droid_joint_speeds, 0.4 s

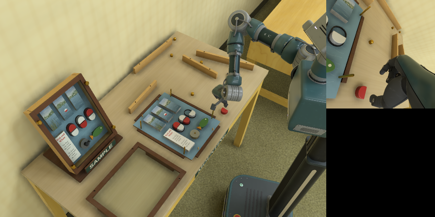R joints 91 36 -132 128 53 -99 137, 361 -200 96, -23 -26 -94, 74 -67 0, 35, tips 15 12 124, 15 81 125, 6 44 74, -10 40 66, -21 39 59. Torso joints 772. Base. Camera 374 899 1326, 16 -61 -77, -97 -26 0

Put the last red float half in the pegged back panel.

[-0.49, 0.16, -0.07, -0.01, -0.87, 0.01, -0.30, 0.64, 0.000, 0.000, 0.000, 0.000, 0.000, 0.000, 0.000, 0.000, 0.000, 0.000, 0.000, 0.000, 0.000, 0.000, 0.000, 0.006, 0.000, 0.000, 0.000]
